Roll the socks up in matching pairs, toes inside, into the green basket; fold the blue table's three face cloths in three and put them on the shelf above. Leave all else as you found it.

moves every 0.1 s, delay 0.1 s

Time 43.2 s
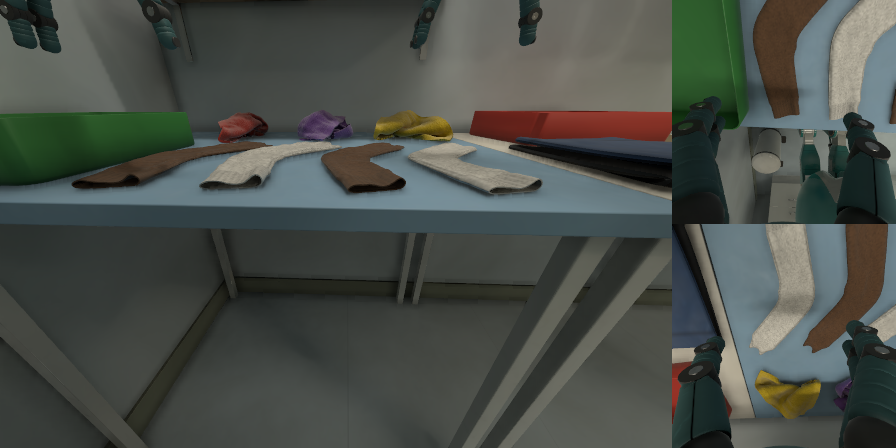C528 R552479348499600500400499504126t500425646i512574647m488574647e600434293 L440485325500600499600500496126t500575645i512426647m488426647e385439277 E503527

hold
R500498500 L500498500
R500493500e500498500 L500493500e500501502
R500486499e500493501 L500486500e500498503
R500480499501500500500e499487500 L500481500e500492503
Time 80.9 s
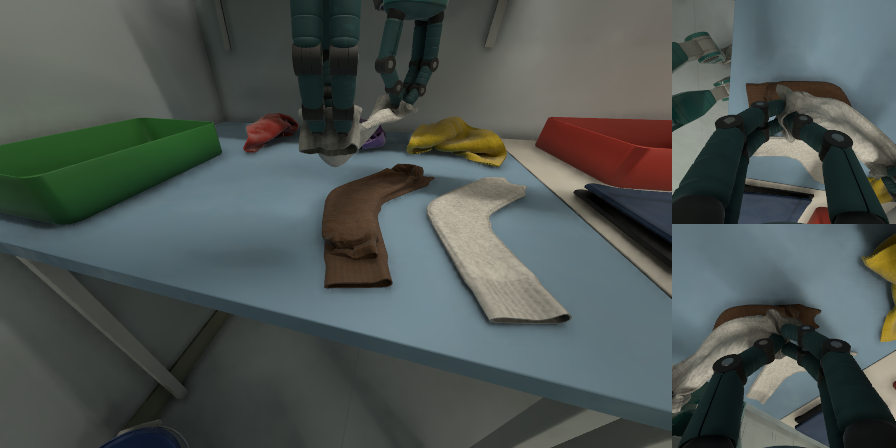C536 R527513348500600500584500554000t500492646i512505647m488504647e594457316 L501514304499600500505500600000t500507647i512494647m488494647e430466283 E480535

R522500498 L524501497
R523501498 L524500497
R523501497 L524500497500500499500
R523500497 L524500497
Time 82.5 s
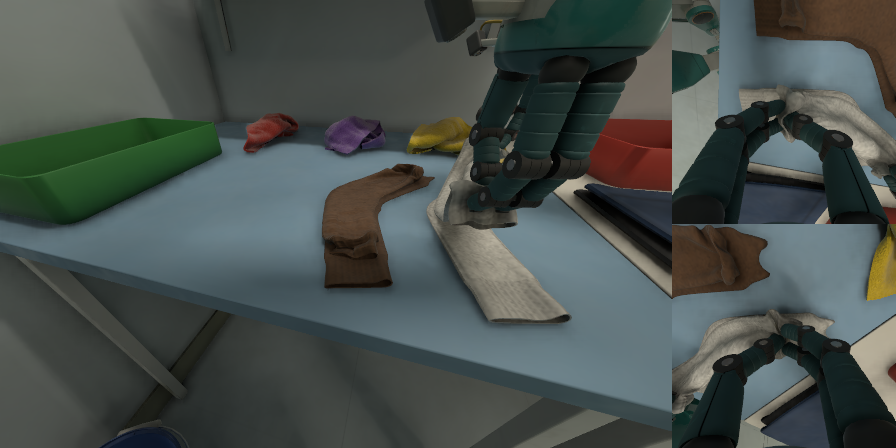C536 R559529337500600500584500554000t500492646i512505647m488504647e618453295 L535530294500600500505500600000t500507647i512494647m488494647e460472283 E480535

R511521494 L510521494
R509521494 L509521495
R507520496 L507521496
R505519497 L505519497
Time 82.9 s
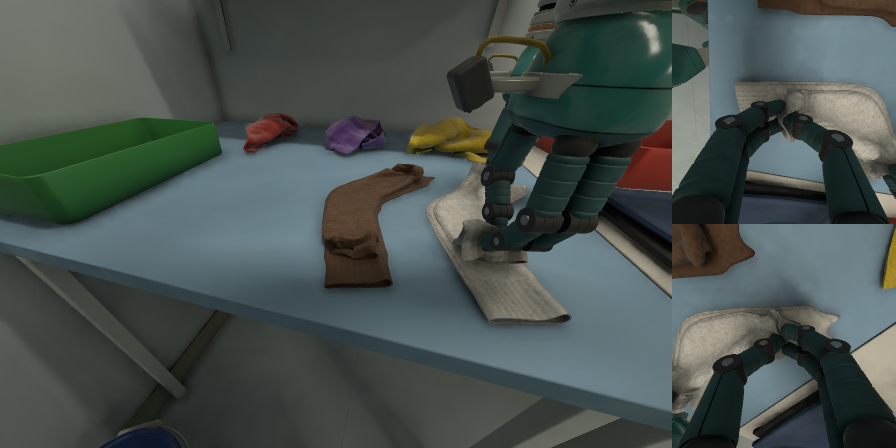C536 R563538335500600500585500553000t500492646i512505647m488504647e620454294 L538539291500600500505500600000t500507647i512494647m488494647e464477282 E480535

R503515498 L503515498
R501510499 L501510499
R500505500 L500505500
R500502500
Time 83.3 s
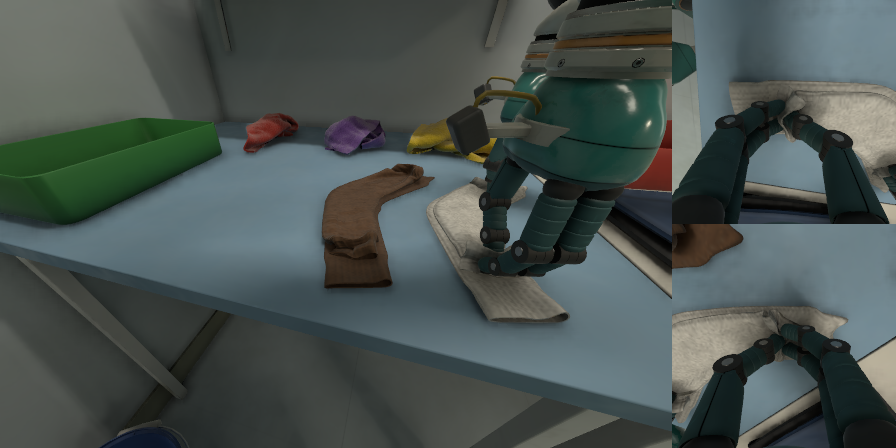C536 R564543334500600500585500553000t500492646i512505647m488504647e620455294 L539543291500600500505500600000t500507646i512494647m488494647e465479281 E480535

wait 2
R501501501t500512494i500492495m500492495 L500501499t500487493i500509495m500510495
R503501502t500498498i500505499m500505499 L500502498t500502497i500496498m500496498
R503501502t500482500i500520500m500520500 L500502497t500519499i500481499m500481499
R503501502t500476500i500525500m500525500 L500501496t500524500i500477500m500476500
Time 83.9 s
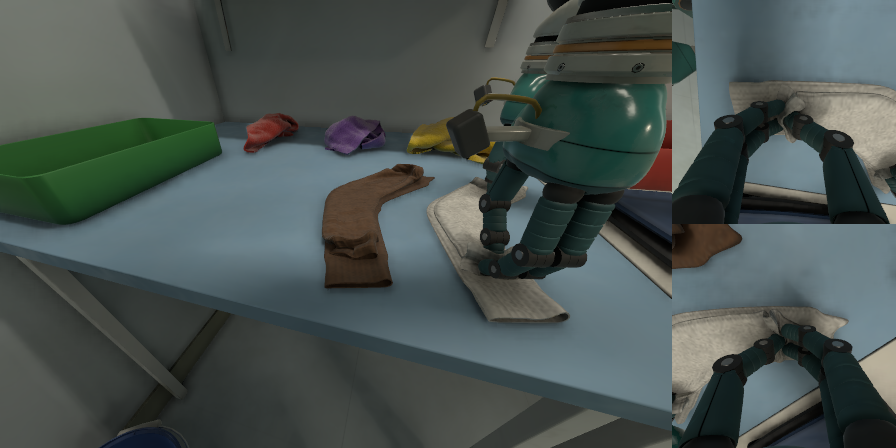C536 R565543335500600500585500553000t500492645i512506646m488505646e620455294 L539543290500600500505500600000t500507646i512493646m488494647e465480281 E480535

R503500502t500476500i500523500m500521500 L500500497t500524500i500480501m500479501
R503500501t500482500i500518500m500511500 L500500497t500517499m500489500
R502500501t500489500i500507500 L500500497t500511499i500496500
R502500502t500494500i500499500 L500500497t500504500
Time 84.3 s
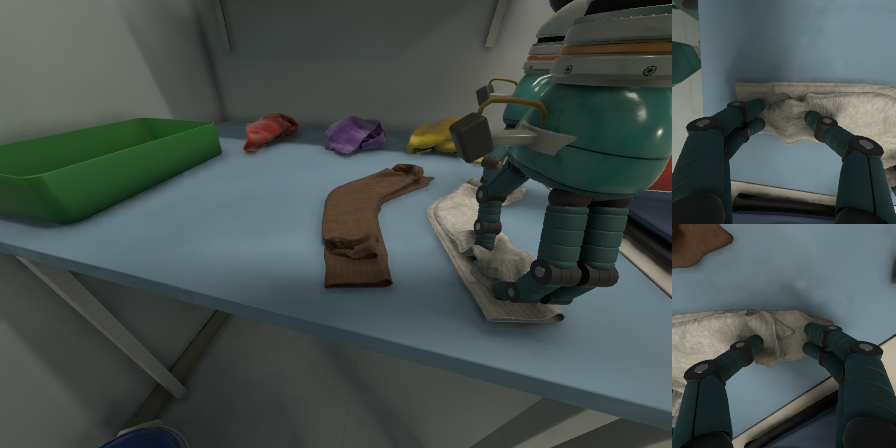C536 R566543335500600500585500553047t500466645i512532647m488529647e620455294 L539544289500600500505500600046t500533645i512471647m488471647e465480281 E480535

R503500502t500498500 L499500497t500497501i500503500m500503500
R503500502t500501500 L499500497t500490499i500506499m500507499
R503500502t500502500 L500500497t500498500i500499500m500499500
R503500502t500503500 L500500497t500499500i500502500m500501500
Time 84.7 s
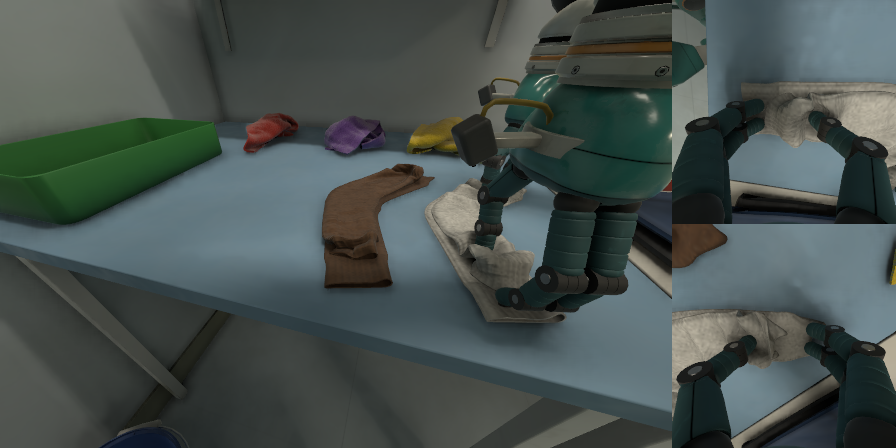C536 R567543336500600500585500553052t500461645i512531647m488530647e620455293 L539544287500600500505500600045t500534645i512472646m488472646e464480281 E480535

R503501501t500504500 L500500497t500496500i500505500m500504500
R503501501t500505500 L500500497t500493499i500507499m500506499
R503500502t500505501 L500500497t500495500i500504500
R503500502 L500500497i500502500m500503500
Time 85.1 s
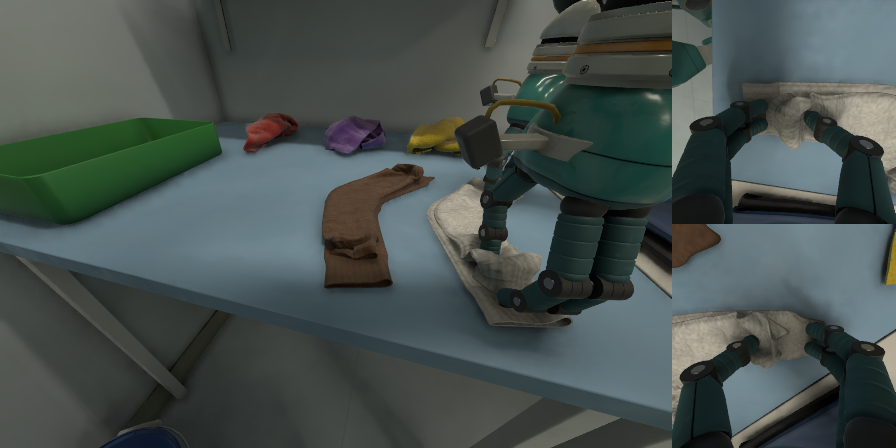C536 R568543337500600500585500553048t500465645i512531647m488530647e621455293 L539544286500600500505500600036t500529645i512476646m488476646e464480281 E480535

Rt500503500
Lt500503501i500493501m500493501
R500498500t500502500 L500498500t500504501i500491501m500491501
R500494500 L500494500
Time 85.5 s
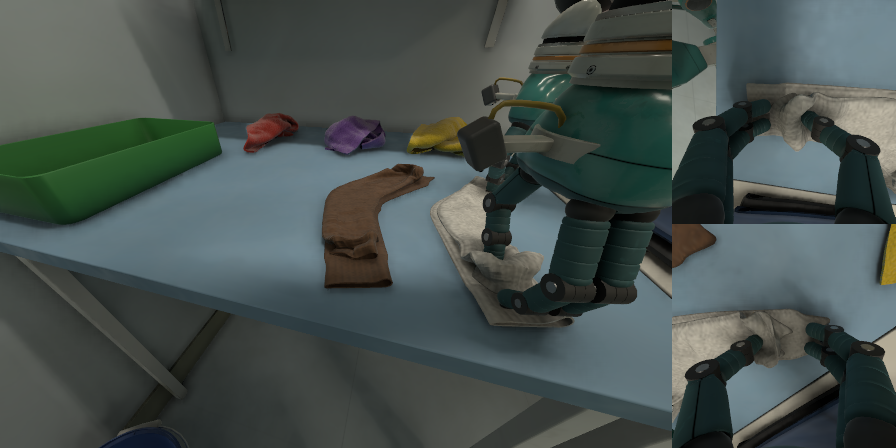C536 R569543337500600500585500553045t500469646i512531647m488530647e621454293 L539544285500600500505500600037t500529645i512475647m488475646e464480281 E480535

R500488500 L500488500t500502500
R500483500t500499500 L500483500m500499500
R499479500 L500480500
R500479500 L501479499
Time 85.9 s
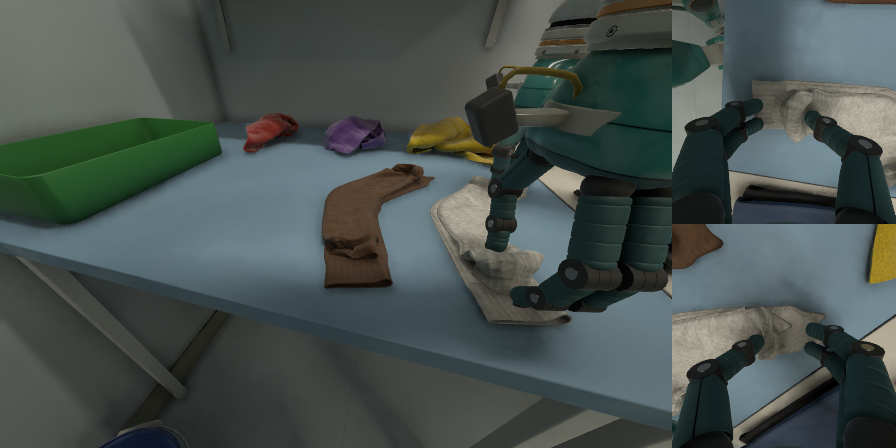C536 R569537337500600500585500553044t500469646i512531647m488530647e622452291 L539538285500600500505500600045t500531645i512470647m488470647e464477282 E480535

R500481500 L500481499
R500486500 L500485500
R500492501 L500492501
hold
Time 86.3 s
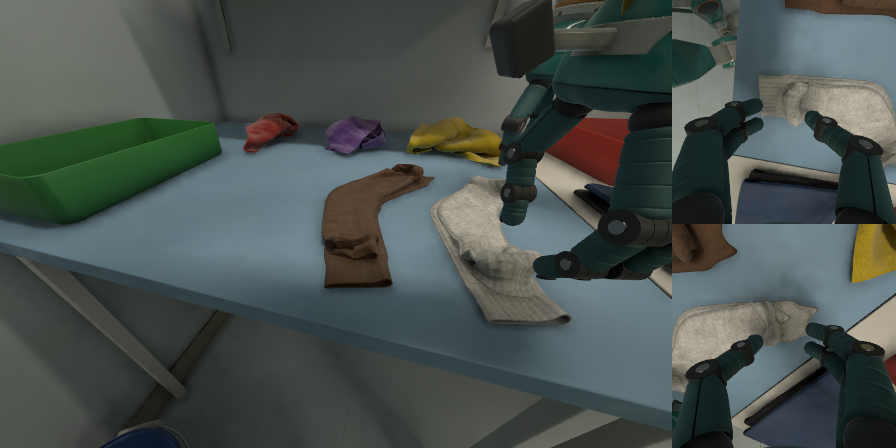C536 R569530337500600500585500553045t500469646i512531647m488530647e622450289 L539530285500600500505500600045t500531645i512470647m488470647e464473282 E480535

R500500500 L500500500
hold
R500500500500501500500t500496500i500503500m500504500 Lt500504500i500496500m500496500
R500500500500503500500t500488500i500512500m500513500 L497497501t500513500i500488500m500488500
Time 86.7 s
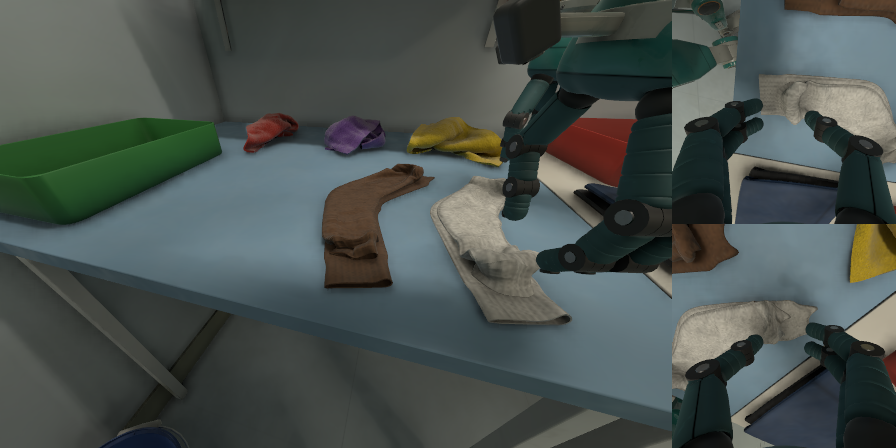C536 R569529337500600500585500553046t500468646i512531647m488531647e622450289 L539530285500600500505500600046t500532645i512469647m488469647e464473282 E480535

R500500500500507500500t500482500i500518500m500518500 L493494503t500520500i500480500m500480500
R500500500500512500500 L488490505t500523500i500477500m500476500
R500499500500516500500 L485487506
R499499500500517500500 L483485507i500491499
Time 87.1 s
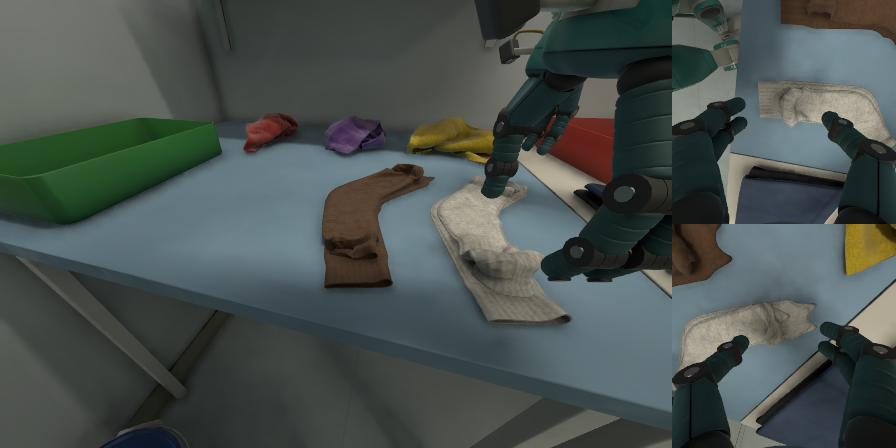C536 R569529337500600500592500538080t500451646i512548647m488548647e622450289 L534526287500600500505500600094t500556646i512445647m488445647e460471283 E480535

R499499500500518500500i500501500 L482485507500501501500
R500500499500518500500 L481486508
R500500499500518500500 L480486508
R500499500500517500500 L480487508
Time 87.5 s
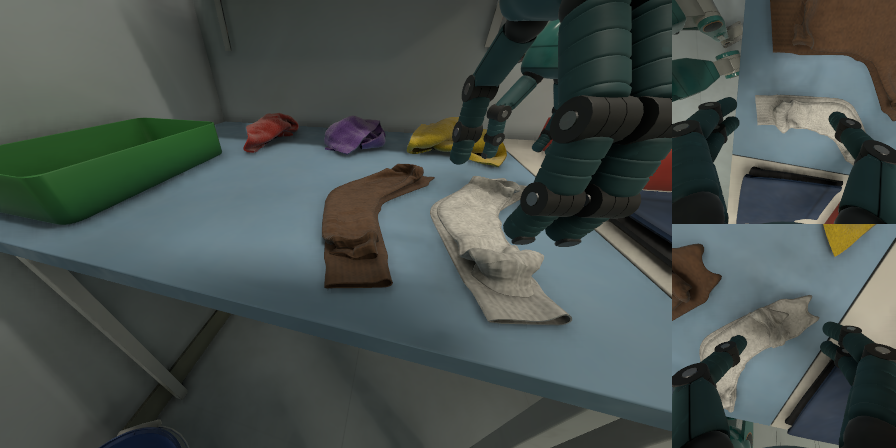C536 R569529337500600500599500512082t500450646i512549647m488549647e622450289 L526520290500600500506500600100t500559646i512442647m488442647e452468284 E480535

R500499500500517500500 L480487507500501500500
R500500500500517500500e499496500 L479488507
R500500500500517500500 L478489507500501500500
R499499500500518500500 L477490508
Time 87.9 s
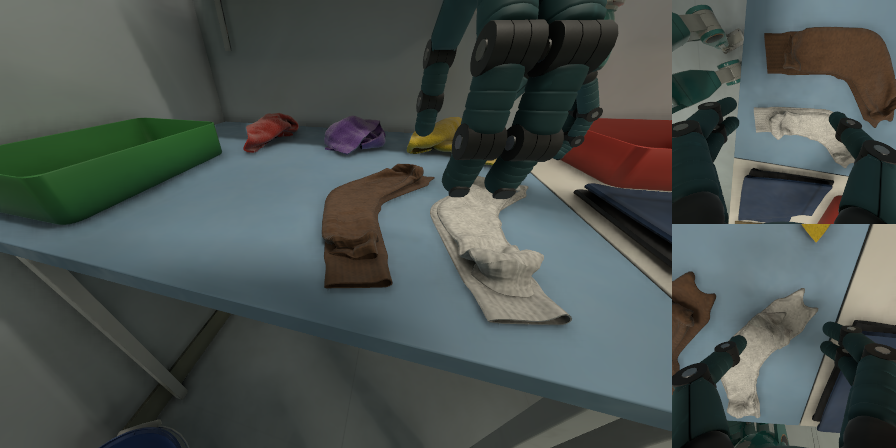C536 R569529337500600500599500489082t500450646i512549647m488549647e622449289 L518515293500600501507499600100t500559646i512442647m488442647e446466285 E480535

R500500499500518500500 L477490508499501500500
R500500500500517500500 L476491507e478491498
R500500500500517500500 L475492506500501500500e477485497
R499500500500517500500 L475493507e477487496
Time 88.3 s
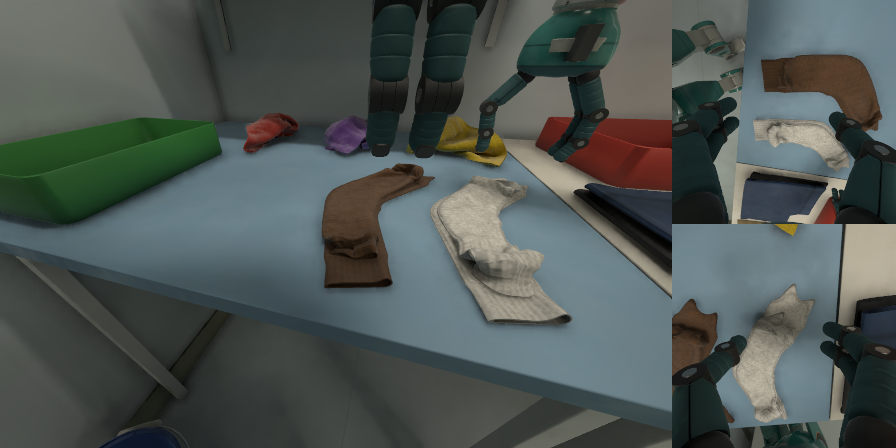C535 R570524336500600500593500462082t500450646i512549647m488549647e623444288 L509507296500600500509500600100t500559646i512442647m488442647e437459284 E480535

R500500500500517500500 L474493507500501500500
R500501500500517500500 L473494507
R500501500500518500500 L473494507500501501500
R500500500500518500500 L473494508500502501500
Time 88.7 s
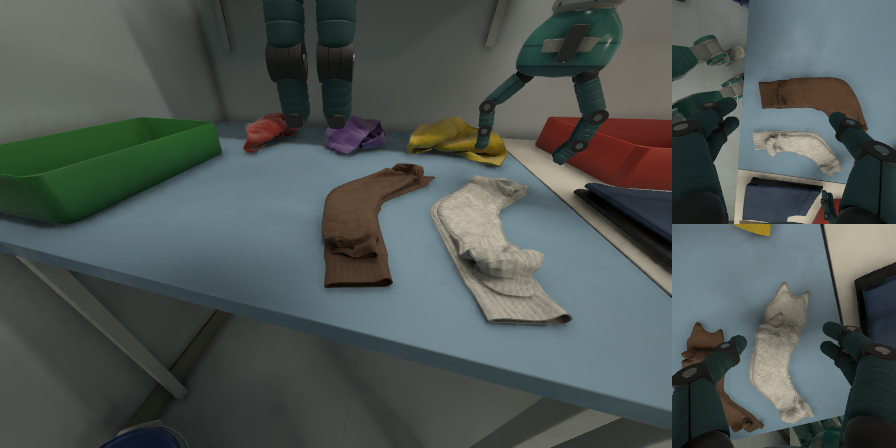C535 R570524336500600500577500437082t500450646i512549647m488549647e623444288 L496503299500600500510500599100t500559646i512442647m488442647e424455282 E480535

R500500500500517500500 L472495508
R500501500500517500500 L472495507500501500500
R500501501500517500500 L472495507500501500500
R500501501500518500500 L472495508500502500500
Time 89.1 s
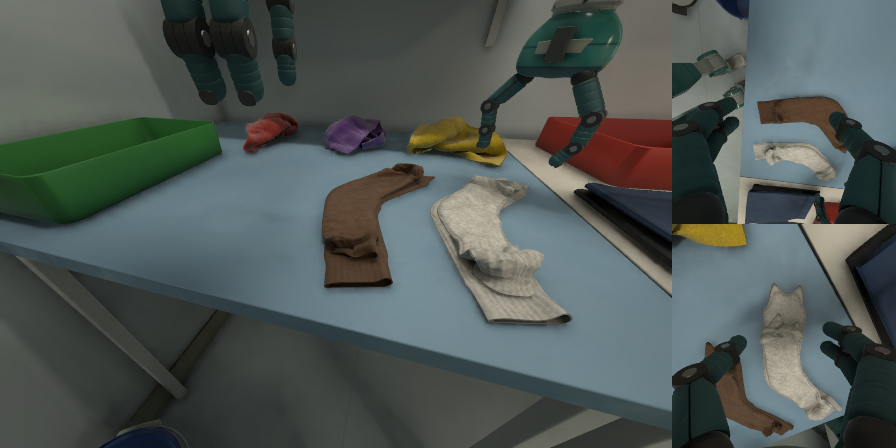C535 R570525336500600500561500421082t500450646i512549647m488549647e623444288 L486501302500600500512500599100t500559646i512442647m488442647e417454279 E480535

R500501500500518500500 L471496508
R500501500500517500500 L471496507500501500500
R500501500501517500500 L471497507500501500500
R500501500501518500500 L471497508500502501500
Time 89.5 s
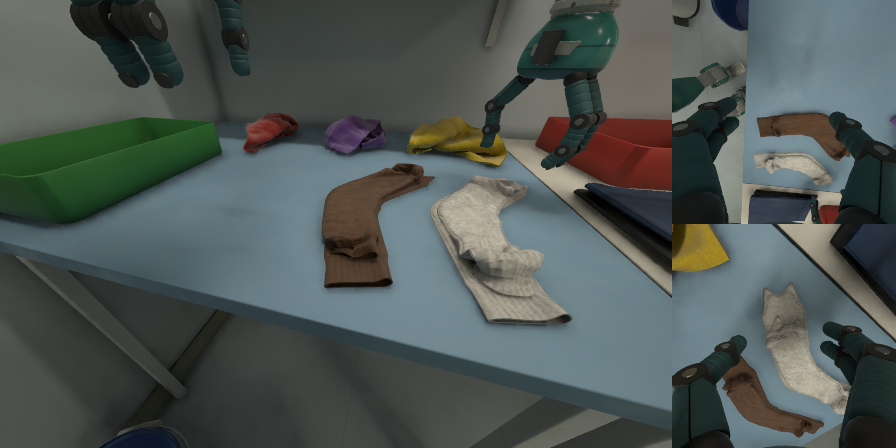C535 R570525336500600500535500406082t500450646i512549647m488549647e623445288 L472499306500600500515500599100t500559646i512442647m488442647e405454273 E480535

R500501500500518500500 L471497508
R500501500500517500500 L470498508500501500500
R500501500500517500500 L469499508500502500500
R500501500500517500500 L469499508
